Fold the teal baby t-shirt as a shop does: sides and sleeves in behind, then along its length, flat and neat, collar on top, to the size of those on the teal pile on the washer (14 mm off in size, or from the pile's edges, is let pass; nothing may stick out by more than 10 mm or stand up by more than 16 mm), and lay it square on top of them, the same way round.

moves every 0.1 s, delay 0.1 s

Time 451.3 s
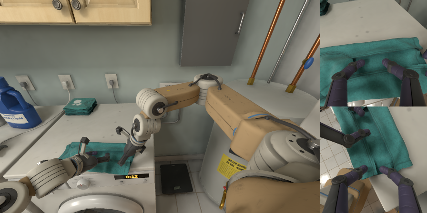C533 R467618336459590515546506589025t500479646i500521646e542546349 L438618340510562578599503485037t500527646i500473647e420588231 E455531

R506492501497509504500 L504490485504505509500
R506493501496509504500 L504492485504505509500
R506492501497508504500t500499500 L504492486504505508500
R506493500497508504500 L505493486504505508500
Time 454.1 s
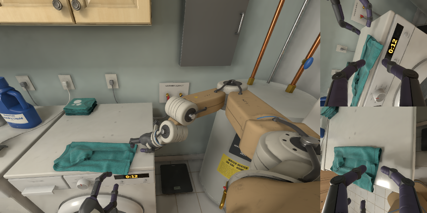C533 R478613344443573536580560505031t500476646i500523646e563551348 L459620312512530595535588468035t500526646i500474647e406597209 E455531

R502503502496511506500 L509505500504505509500e503499506
R501503502496511505500 L508504501505504509500e504500506
R501502502496511505500t500499500 L508505502505504509500t500499500i500501500
R501503502496511505500 L508506504504505508500
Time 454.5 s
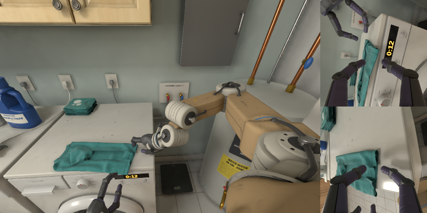C533 R479615346443571541574566489031t500476646i500523646e563553348 L463622313515525596521594472035t500526646i500474647e407597211 E455531

R501503502497510505500 L508505504503505507500
R500502501e498500500 L504502502502503505500
R500499499500502501500 L501500500
hold
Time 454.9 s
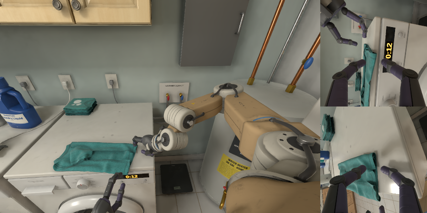C533 R479617347444569545569569478032t500475646i500523646e561554348 L465624315518523596511596475034t500525646i500475647e409597213 E455531

hold
Lt500501500
L500499501
L500499503499500500500
L500499505498500500500
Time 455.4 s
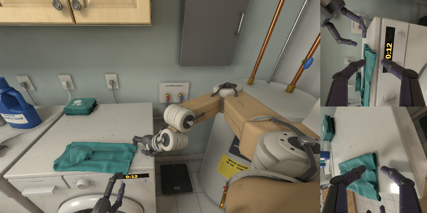C533 R479617347444569545569569478032t500475646i500523646e561554348 L465624316518523596511596474034t500526646i500475647e409597214 E455531

L500499505
L500499505498500500500
L500499504
L500499504498500500500
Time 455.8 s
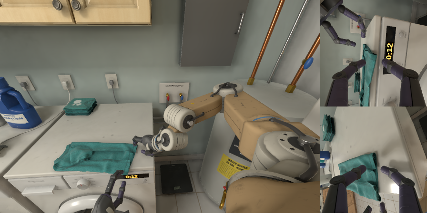C533 R479617347444569545569569478032t500475646i500523646e561554348 L465625318518526595511595472034t500526646i500475647e410596216 E455531

L500499504
L501499505
L501499505
L500500505
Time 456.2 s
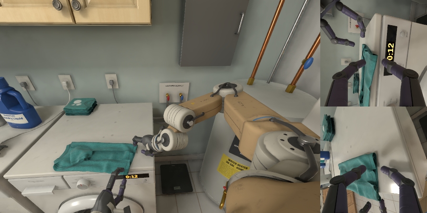C533 R479617347444569545569569478032t500475646i500523646e561554348 L466625321518527595511595470034t500526646i500475647e411596217 E455531

L500500504
L501499504
L501498504
L500498505
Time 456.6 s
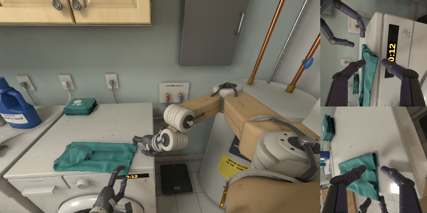C533 R479617347444569545569569478032t500475646i500523646e561554348 L466625323518527595511595470034t500526646i500475647e412596219 E455531

L500498505
L500497504t500499500
L500495502
L500494500i500503499
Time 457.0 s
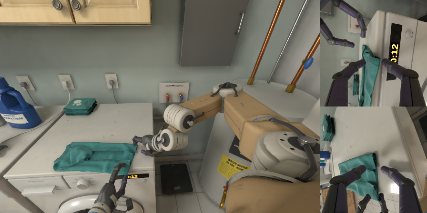C533 R479617347444569545569569478032t500475646i500523646e561554348 L466625325518527595511595470034t500526646i500475647e413595220 E455531

L501493499t500495499i500508498
L501492499t500499500i500501500
L500492499t500495499i500507499
L500493499t500498501i500501501
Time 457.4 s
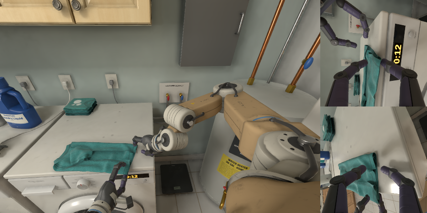C533 R479617347444569545569569479032t500475646i500523646e561554348 L466622326518527594511595470027t500523646i500479646e412594220 E455531

L500493500t500496499i500506498
L500493500t500498501i500500501
L501494501t500497499i500505499
L501495501t500499500i500499501e499495505
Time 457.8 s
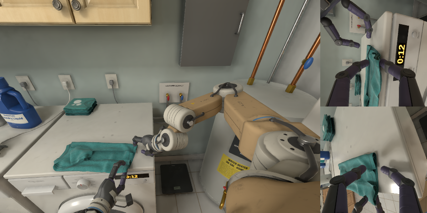C533 R479617347444569545569569478032t500475646i500523646e561554348 L466620326518527595511595470019t500519646i500483646e412593221 E455531

hold
hold
hold
L499498499499500500500t500498500i500501500
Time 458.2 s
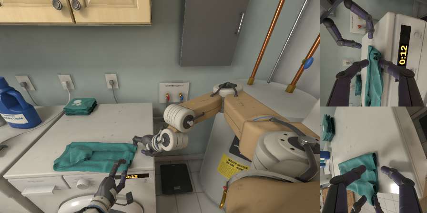C533 R479616347444569545569569478032t500475646i500523646e561554348 L466619327518527595511595470019t500518646i500483646e411592222 E455531

L499499499497500500500t500497499i500506498
L499500499497500500500t500497500i500503500
L500500498497501500500t500496499i500506498
L500500498496501499500t500498501i500502501
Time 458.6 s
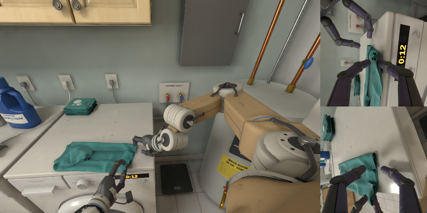C533 R479616347444569545569569478032t500475646i500523646e561554348 L466620327518531593511594466011t500515645i500487646e411591222 E455531

L500500499496500499500t500497501i500503501
L500501499t500497501
L501500498499500500500t500496500i500504500
L501500497t500495500i500505500
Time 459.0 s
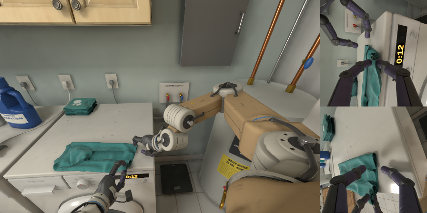C533 R479616347444569545569569478032t500475646i500523646e561554348 L466621327519535592512592463004t500511646i500490647e410591222 E455531

L500500498t500495500i500505500
Lt500495500i500505500
Lt500493499i500507499
Lt500495499i500505499
Lt500489495i500515493
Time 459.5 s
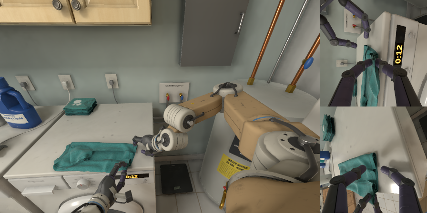C533 R479616347444569545569569478032t500475646i500523646e561554348 L466621327519535592512592463000t500508647i500491648e410591222 E455531

Lt500482490i500526486
Lt500476487i500533480
hold
Li500532481
hold
Lt500477487
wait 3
R499499498 L500496498500501497500
R498499498499500501500i500501500 L499493499500501494500
R497499498499499501500 L498491500500500492500
R498499498 L498491500500500492500
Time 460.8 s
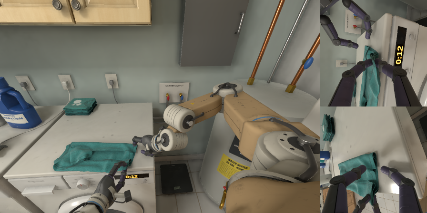C533 R479617347443569544568570478032t500475646i500524646e562554348 L466620327521534592517591462000t500508647i500491648e410591221 E455531

R498499498 L498491500500501493500
R497499498500499501500 L498491500500501493500
R497499498 L497490501501500493500
R498499498499500501500 L497491501501500492500
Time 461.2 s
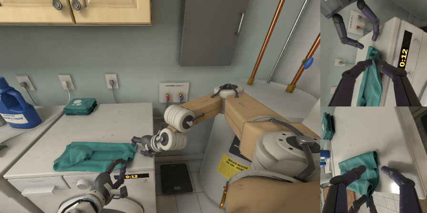C533 R478617347442569543568570479032t500475646i500524646e562555348 L465617327525532591525589462000t500508647i500491648e409591221 E455531

R498499498 L496490502500501492500
R498499498500499501500t500499500i500501500 L495490502500501493500
R497499498500499501500 L494489503500500493500
R498499498500499501500 L495490502500500493500
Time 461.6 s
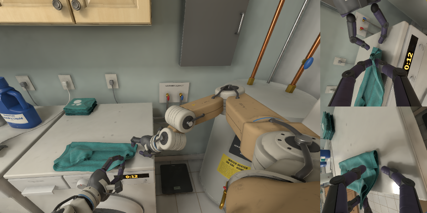C533 R477618347441569543567571478033t500475646i500525646e564556347 L464613329529529591534586462000t500508647i500491648e407591220 E455531

L497493501
hold
L500498499501500499500
hold
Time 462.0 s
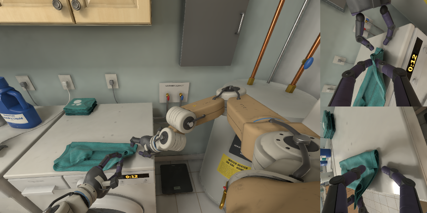C533 R476618347441569542567571479034t500474646i500525646e564557347 L462611330530528591539584462000t500508647i500491648e407590219 E455531

hold
hold
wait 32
R499498497499500500500
R497499495498501500500
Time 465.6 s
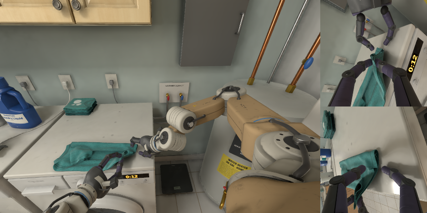C533 R476618347441569542567571479034t500474646i500525646e564556347 L462611330531527591540584462000t500508647i500491648e407590219 E455531

R497499493497502500500
R497499493497503500500
R497498493498503500500
R496498494498502500500
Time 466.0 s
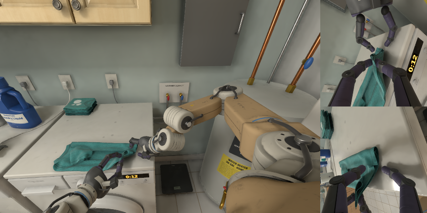C533 R475618345441570541566570474034t500474646i500525646e561556348 L462611330531527591540584462000t500508647i500491648e407590219 E455531

R496499494498502500500
R495499495498502500500 L500498499
R495498495498502499500
R495498495497503499500
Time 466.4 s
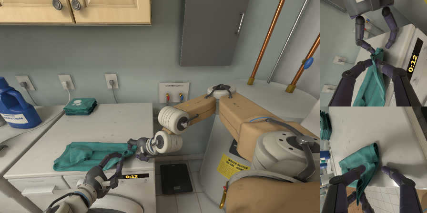C533 R473618343443571540565570470034t500474646i500525646e554555349 L462611330531527591540584462000t500508647i500491648e407590219 E455531

R495498496
R495498497499502500500
R495498498499501500500
R494498498499501500500
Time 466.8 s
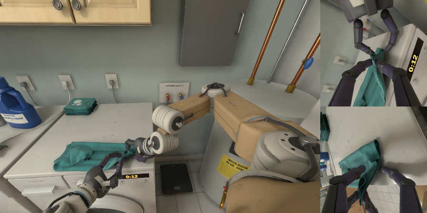C533 R471618342444573540564568466034t500474646i500525646e550554349 L462611330531527591540584462000t500508647i500491648e407590219 E455531

R494498498499501500500
R494498499
R495498500
R495498500
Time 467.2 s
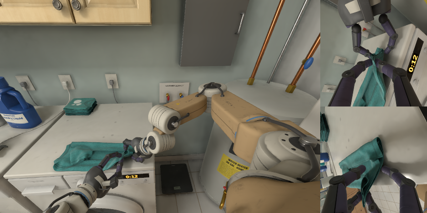C533 R469618342444573539564568464034t500474646i500525646e548554349 L462611330531527591540584462000t500508647i500491648e407590219 E455531

R496498501 L500499498
R497497503 L500499497501500500500
R499497504 L500500497502499499500
R499497504 L500500497503499499500
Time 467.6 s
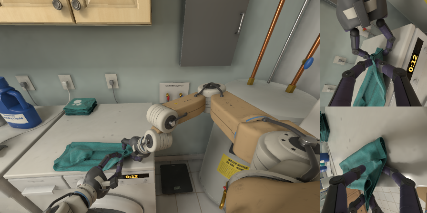C533 R467618344444573539564568464034t500474646i500525646e548554349 L462611329531526591540584463000t500508647i500491648e407591219 E455531

R500497504501500500500 Le500501499
R501497504502499500500 L500499498502499499500
R501496504503499500500 L500499497503499499500
R500496504503498500500 L501500497
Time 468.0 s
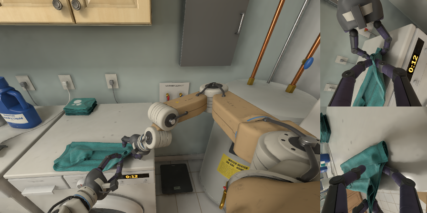C533 R467618347444573540564568466034t500474646i500525646e550554349 L462611329530523593542584466000t500508647i500491648e408593218 E455531

R500496504503498500500 L500500497502500500500
R501497504503498500500 L500500498503499499500
R501496503503498501500 L500500497503499499500
R500496503504498501500
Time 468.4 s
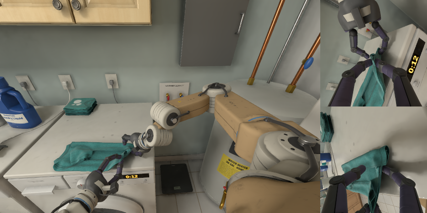C533 R467617349443571542565570471034t500474646i500525646e553555349 L462612329529519594543585470000t500508647i500491648e409594216 E455531

R500496504504498500500 L501499497502499499500
R500496504504498500500 L501500497503499499500
R500496504504498500500
R500495503504498500500 L500499498503499499500
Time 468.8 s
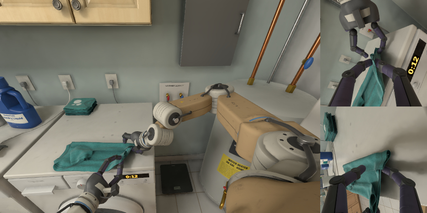C533 R467616351442568544566571476034t500474646i500525646e555555349 L463612328528516595544586472000t500508647i500491648e409596216 E455531

R500495503504498500500 L500499498503499499500
R500495504504497501500 L500500497503499499500
R500496504505497501500 L500500497503499499500
R500496504505497500500 L500500497503499499500
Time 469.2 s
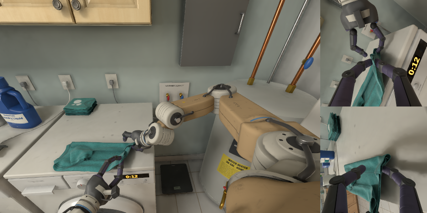C533 R467615353440566545567572482034t500474646i500525646e557555348 L463612328528513595545586475000t500508647i500491648e411597215 E455531

R499496502504498500500 L501500497503500499500
R499497500503499500500
R500498499
hold
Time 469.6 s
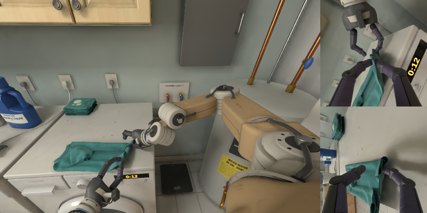C533 R467614355439564547567573488034t500474646i500525646e559556348 L463613327527509596546586479000t500508647i500491648e412599214 E455531

hold
hold
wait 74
R500498498
R501500496498501500500 L500497499498500501500
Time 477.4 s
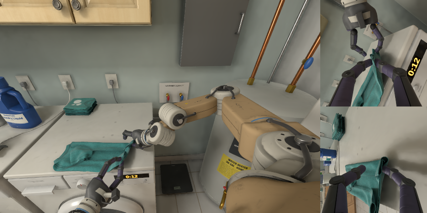C533 R467614355439563547567573488034t500474646i500525646e559556348 L463613327527509596546586479000t500508647i500491648e412599214 E455531

R501502493497502500500 L500495501495501502500
R501503490495503500500 L499495502494502502500
R501504489493504500500 L499495501494502502500
R500504489492504500500 L500495501494501502500
